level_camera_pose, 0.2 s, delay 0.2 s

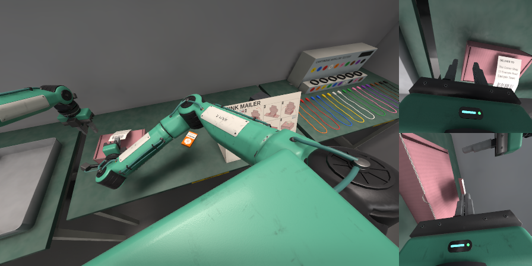R -378 534 374, -34 25 91, -5 -97 24, 0. L -531 533 431, 1 100 -1, 98 -1 19, 37. Base. Head -29 52. Camera 683, 0 79 62, 100 0 0
R406634343466525591495403524000 L367633358501600499598499519037 B500500500 E500500

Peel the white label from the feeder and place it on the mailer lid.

R406635343466525591495403524000 L370633358
